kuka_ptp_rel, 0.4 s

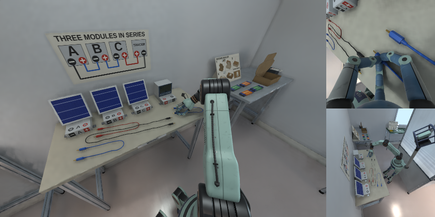R joints 58 47 73 52 79 49, 414 -389 873, 46 53 -71, -46 -54 -71, 2, tips 0 -6 139, 11 1 142, -11 2 142. Torso joints 183. Base. Camera 38 149 1443, 54 -55 -63, -71 -70 0

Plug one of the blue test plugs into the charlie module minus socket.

PTP_REL {A1 -0.79, A2 -8.05, A3 7.11, A4 0.44, A5 -3.38, A6 -7.77}
GRIP(12.5)
